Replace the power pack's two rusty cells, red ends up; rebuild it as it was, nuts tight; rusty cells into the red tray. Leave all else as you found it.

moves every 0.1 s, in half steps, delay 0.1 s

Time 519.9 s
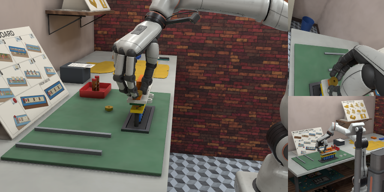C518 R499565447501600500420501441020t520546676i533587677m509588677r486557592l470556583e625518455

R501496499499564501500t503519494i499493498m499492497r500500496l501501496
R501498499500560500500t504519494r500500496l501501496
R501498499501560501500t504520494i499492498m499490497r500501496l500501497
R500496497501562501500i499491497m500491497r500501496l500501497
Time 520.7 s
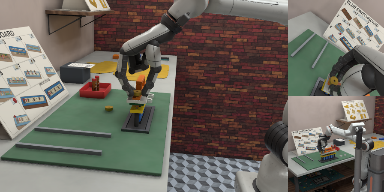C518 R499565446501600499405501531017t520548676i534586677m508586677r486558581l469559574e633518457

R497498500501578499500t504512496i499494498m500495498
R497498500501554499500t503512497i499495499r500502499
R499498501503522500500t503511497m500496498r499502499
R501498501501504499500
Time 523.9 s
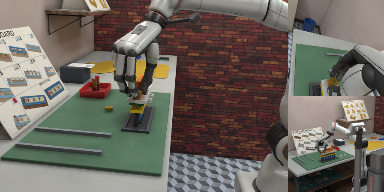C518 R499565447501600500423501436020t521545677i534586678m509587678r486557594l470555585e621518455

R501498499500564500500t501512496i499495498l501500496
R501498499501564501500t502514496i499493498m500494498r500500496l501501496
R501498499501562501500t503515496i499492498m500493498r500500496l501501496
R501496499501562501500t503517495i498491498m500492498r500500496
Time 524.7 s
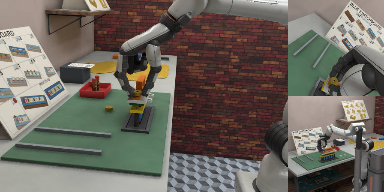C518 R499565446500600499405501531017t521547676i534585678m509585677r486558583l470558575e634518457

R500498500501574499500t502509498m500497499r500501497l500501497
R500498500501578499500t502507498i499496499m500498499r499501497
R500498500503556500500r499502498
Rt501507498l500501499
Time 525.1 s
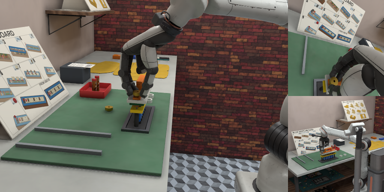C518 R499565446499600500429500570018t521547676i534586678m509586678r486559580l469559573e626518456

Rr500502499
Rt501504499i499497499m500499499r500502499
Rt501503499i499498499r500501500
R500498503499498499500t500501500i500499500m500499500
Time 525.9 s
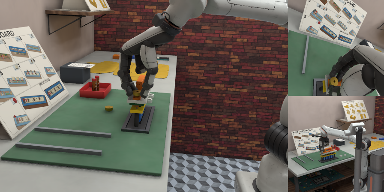C518 R499565446502600500413501549022t521544676i534587678m509588678r486560579l469560572e629518457

R501498501499428501500t500497500i500503500m500503500
R501498501500434503500
R501498501499438504500t500499500i500502500m500502500r500499502l501498503
R503498503497438503500r500496505l500498504
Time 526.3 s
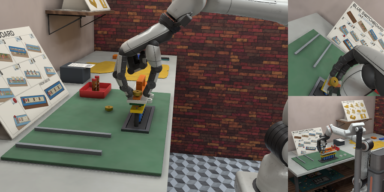C518 R499565446501600501400501494028t521542676i534591678m509591678r486559581l469558574e633518456

R503498503499438501500r500498508l501497508
R500498503499438501500r500499506l501499504
R499498501497436500500r500500504l501500502
R501500501497436500500r500500503l500500502
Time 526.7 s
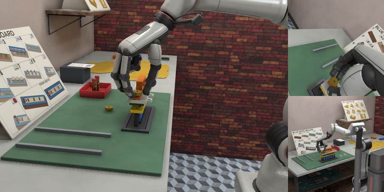C518 R499565446501600501411501454028t521542676i534591678m509591678r486557588l469557579e627518455

R501500501499434499500r500500503
R501498501499452499500r500500503l500500502
R500500500499480499500r500500503l501500502
Rr500500503l501500502
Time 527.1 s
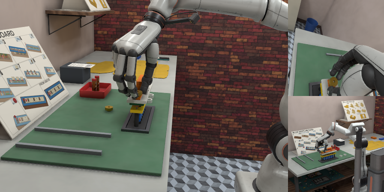C518 R499565446500600501432501426028t521542676i534591678m509591678r486557592l469557582e618518456

Rl500500502
R501498501l500499502
hold
Rt500503500i500497500m500497500l501499501
Rt500504500i500495500m500495500
R501498501497504500500t500504500
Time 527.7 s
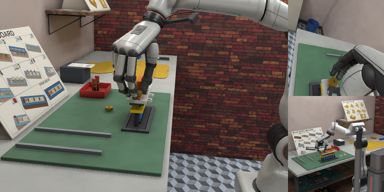C518 R499565447501600501432501427023t521544676i534588678m509589678r486557594l470555585e618518456

R501498501497506500500t501504499i499498499m500498499r500500499l500500499
R501498501500512500500t501512497i499495498m500496498r500500496l500501497
R501498501501534501500t502518495i498492498m500493497l501501496
R501498499500556500500t502518494i498492497m500493497r500500496l501501496
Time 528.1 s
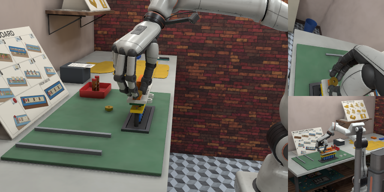C518 R499565447501600500426501433018t521546676i534587678m509586677r486557591l470556582e622518455

R501498499500564500500i498491497r500500496l501501496
R501498499501562501500t502516495m500493497r500500496
R501496499501560501500i499491498r500501496l500501497
R500498500501558501500t502518495m499493498r500501496l500501497
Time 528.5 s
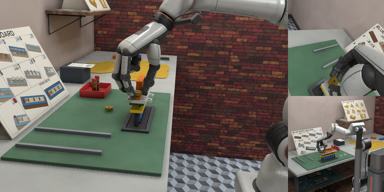C518 R499565446502600499402501479017t521547676i533586677m509586677r486557586l470557577e632518455

R500498500501560501500r499501496l500501497
R500498500501560501500t502516496r499501496l500501497
R500498500503560500500t502513496i499493498m500495498l500501497
R500498500503566500500t502511497i499495498m500496498r500502498l500501498
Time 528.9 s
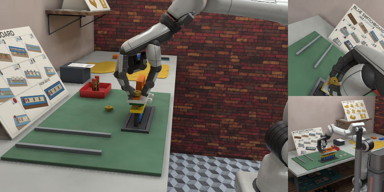C518 R499565446500600499403501525017t521547676i534586678m508585677r486558581l469559573e634518457

R500500500503574500500t501509498i499496499m501497499
R499500501501578499500t501507498m500498499r500502499
R499498501501554499500t501506499i499496499r499502499
R499498501501522499500i499497499m500499500
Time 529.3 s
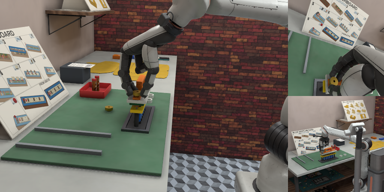C518 R499565446499600499428500569018t520546676i534586678m508586677r486560580l469560572e626518456

Rt501506499
Rt502506498
R501500501501500499500t501504499i500498500r500500501l501499501
R501500501501498499500t501502500i500499500m500499500l500500501
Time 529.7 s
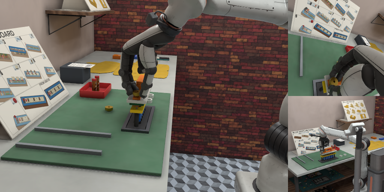C518 R499565446499600499429500570019t520546676i534586678m509586678r485561580l469560572e625518456

R501500501500490500500t500500501i500501500m500501500r500500499l500501500
R501500501500464500500t500499500r500500499l500501499
R501500501500434500500t500498500i500502500m500502500
R501498501500426500500t500498499i500503500m500503500
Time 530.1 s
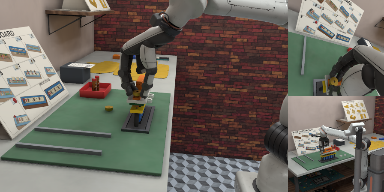C518 R499565446501600500416500555021t521544677i534587678m509587678r486561580l468560572e630518457

R501496501499432501500t500496500i500504500m500504500
R503498503497436503500
R503496503497438503500t500498500r500498503l500499502
R501498501499440501500t501500500r500497509l501497507
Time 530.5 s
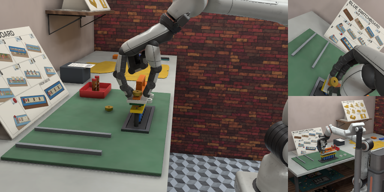C518 R499565446501600500400501506029t520541677i534591678m509591678r486560580l468560572e634518456

R500498503499442501500r500500507l502495506
R500498503499440501500r500499504l501499505
R501498501499438501500r500500503l500501504
R500500500497438500500l500501504
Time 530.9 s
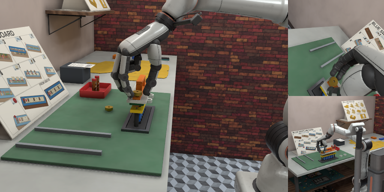C518 R499565447500600501411501455029t521541677i534592678m509591678r486558588l469557580e628518455

R501498501497436500500r500500503
R501498501497448500500r500500503
R501498501499474499500r500500503l501499501
R500500500
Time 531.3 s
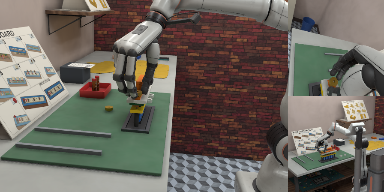C518 R499565447500600500431500427029t521541677i534592678m509591678r486558592l469557583e618518456

Rr500499502l501499501
hold
Rt500506500i500495500m500495500
R501498501500502500500
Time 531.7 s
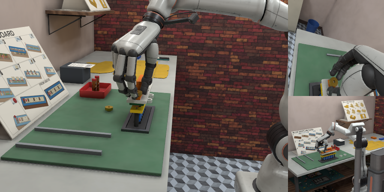C518 R499565447501600500432500426029t521541677i534591678m509591678r486557594l470556584e618518456

R501498501500504500500t500503499i500498499m500499499
R503498500500506500500t501510497i499496498m500497498r500501497l500500498
R503498500500520500500t501513496i499494498m500496498r500500496l501500496
R501498499500542500500t502518495i498492498m500493498r500500496
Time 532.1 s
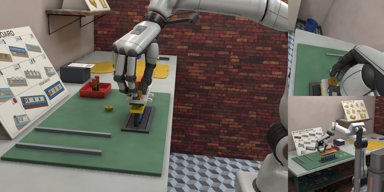C518 R499565447501600500429501430019t521546676i534587677m509587677r486557592l470556583e620518456

R501498499499560501500t503523493i498489497m500491497r500500496l501501496
R501496499499564501500t503522493r500500496l501501496
R501498499501562501500t503521493r500501496
R501498499501560501500t503517495i499491498m499494498r500501496l500501497
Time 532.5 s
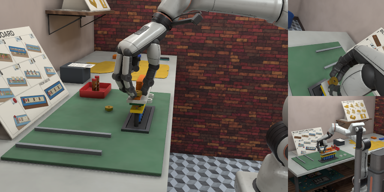C518 R499565447501600499404501472017t521548676i534586677m509585677r486557586l470557577e631518455

R501498499501560501500t502514496i499493498m499495498r500501496l500501497
R500498500501560501500t502513496i499494498m500496498r499501496l500501497
R500498500503560500500t502511497m500496499r499501497l500501497
R500498500501560499500t502510497i499495498m500497499r499501497
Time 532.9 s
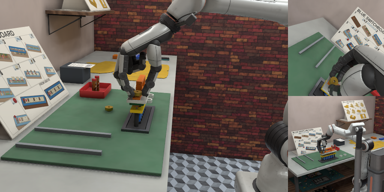C518 R499565446500600499402501518017t521547676i534587678m509586677r486558582l470558574e634519456

R500498500500566500500i499495499r500502498l500501499
R500500500503576500500t502509498
R499498501503574500500t502510498r500502499
R499498501501544499500
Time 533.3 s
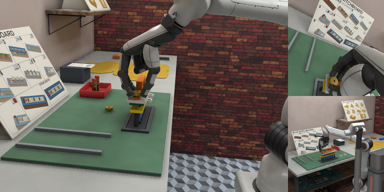C518 R499565446499600499421500561018t521547676i534587678m508586677r486560580l469559572e627518457

Rt501510497m500497499
Rt501508498i499496499m500498499
Rt501506498i499497499m500499499
Rt501504499i499498499m500499500
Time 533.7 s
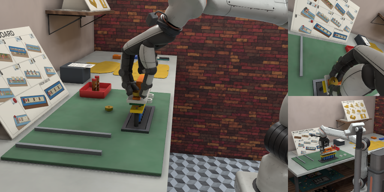C518 R499565446499600499429500570018t521547677i534587678m508586677r486561579l469559572e625518456

R500500503501496499500t500501500i500499500m500499500
R501500501500484500500t501500500i500501500m500501500
R501500501500454500500t500499500
R501498501500430500500t500499500i500502500m500503500
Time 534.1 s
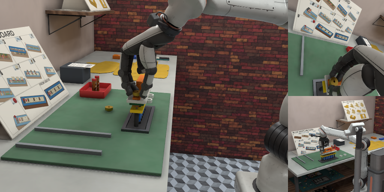C518 R499565446500600500422500562020t522545677i534588678m508587677r486561579l469559572e628518457

R501498501499428501500t499498500i500503500m500503500
R501498501499434501500t499497500i500504500m500504500
R503498503499438501500m500502500
R503498503497440503500i500501500r500499502l501498503
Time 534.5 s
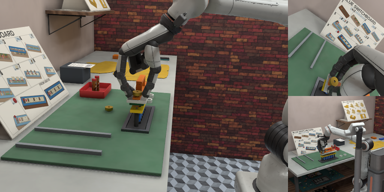C518 R499565446502600500400502508028t521542677i534592678m508591677r486561579l469559572e633518456

R501498501497442503500t500499500r500499505l501496504
R501498501499440501500m500500501r500496507l501497508
R499498501499440501500r500498509l500499505
R500498500497440500500m500501501l500500503
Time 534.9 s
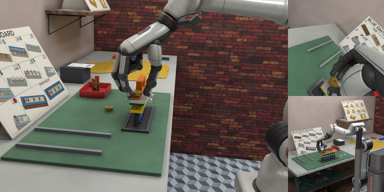C518 R499565447500600501407501463029t521541677i534592678m508591678r486557588l469556580e630518455

R501500501499436499500t501500500r500501505l501500502
R501500501499436499500r500500503l501500502
R500498500497454500500r500500503l501500503
hold
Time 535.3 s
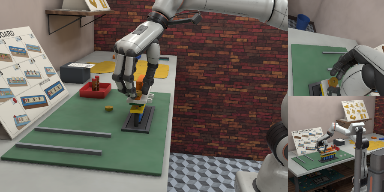C518 R499565447500600500431500427029t521541677i534591678m508592678r486557593l470556582e619518456

R503500500499496499500l500500502
hold
hold
R501498501
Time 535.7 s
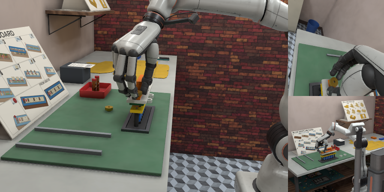C518 R499565447500600500432500426029t521541677i534591678m508592678r486557594l470556584e618518456

hold
Rt500505500i500496500m500495500
R501498501500504500500t500506500i500495500
R501498501501506499500t500502500i500499500m500499500
R501498499500506500500t500509497i499496499m500496498r500500498l501500499
R500498500500514500500t501513496i499494498m500494497r500500496l501501496
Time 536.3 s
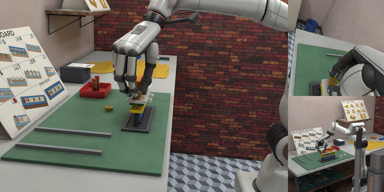C518 R499565447501600500430501429021t521545677i534588678m508588678r486557594l470556584e619518456

R501498501500538500500r500500496
R501498499500558500500t502515496i499493498m500495498r500500496l501501496
R501498499500562503500t502516495m500494498r500500496l501501497
R501498499500562503500i499493498r500500496l501501497
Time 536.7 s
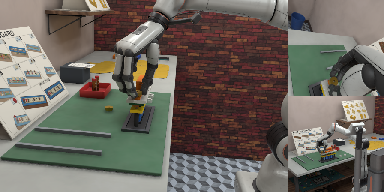C518 R499565447501600499409501459018t521547676i534587678m509585677r486557588l470557579e628518455

R501498499501562501500r499501496l500501497
R501498499500562500500t502514496m500495498r499501496l500500497
R500498500500562500500t502513496i498494498r500501496l500501497
R500498500503562500500r500501496l500501497
